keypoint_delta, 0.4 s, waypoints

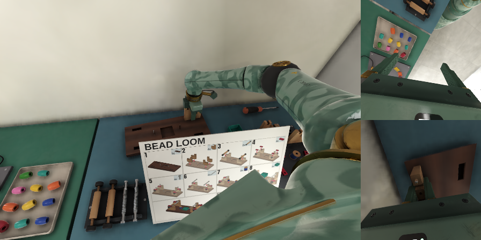R 58 583 509, 0 100 0, 24 0 -97, 16. L -421 303 27, 3 100 -6, 37 -6 -93, 110. Base. Head -31 50. Camera 613, 0 77 64, 100 0 0

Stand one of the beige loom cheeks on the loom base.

R501518500505499485497499516 L500500502500500500500501500 B500500500 E500500
